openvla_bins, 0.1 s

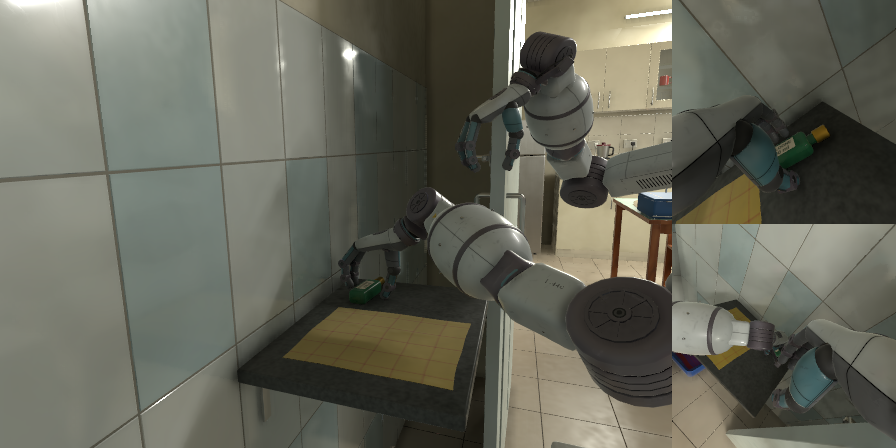R 340 -135 918, 4 98 18, -99 2 11, 48, tips 21 24 153, 34 92 155, 9 92 154. L 77 148 1009, -17 94 28, 85 28 -45, 66, tips 22 -13 153, 33 -99 155, 9 -100 155. Base. Camera 356, -4 -98 -17

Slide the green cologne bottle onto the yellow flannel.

128 128 128 128 128 128 104 128 128 128 128 128 128 128 128 128 127 129 129 123 131 118 162 128 128 128 128 128 128 128 128 128 128 128 128
